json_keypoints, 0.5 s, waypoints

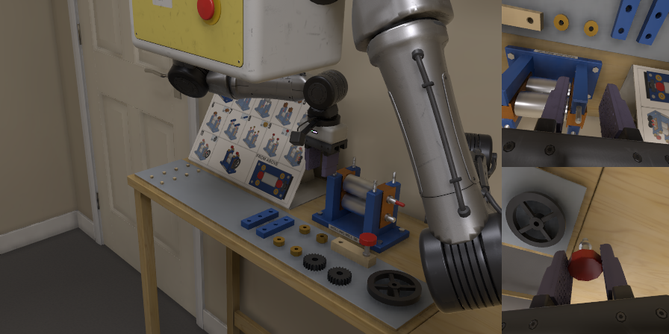R 273 -261 138, 0 1 -100, 50 -87 0, 34. L 324 85 162, 0 0 -100, 1 100 0, 37. Base. Camera -568 -680 668, 61 68 -40, 75 -67 1
{"right": {"points": [272.6, -262.1, 258.4, 259.5, -237.8, 138.5, 286.4, -284.9, 138.3]}, "left": {"points": [323.9, 84.7, 282.1, 323.8, 113.5, 162.2, 323.4, 56.5, 162.1]}, "base": [0.0, 0.0, 0.000]}

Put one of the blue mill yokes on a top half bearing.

{"right": {"points": [272.7, -261.9, 258.6, 268.2, -252.6, 138.6, 278.1, -270.0, 138.6]}, "left": {"points": [259.4, 175.2, 243.6, 259.0, 204.2, 123.7, 258.5, 147.2, 123.5]}}
